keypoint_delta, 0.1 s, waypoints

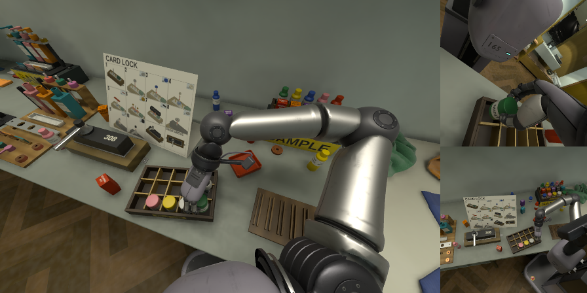R -51 394 132, 0 100 0, -57 0 -82, 28, tips 12 18 104, 21 59 105, 5 59 105, -8 36 48. Base. Head -13 52. Camera 493, 0 78 62, 100 0 0

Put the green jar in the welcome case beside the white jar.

R501517501491499489507499511t502519495i498490497m499490496r500500500 B500500500 E501500
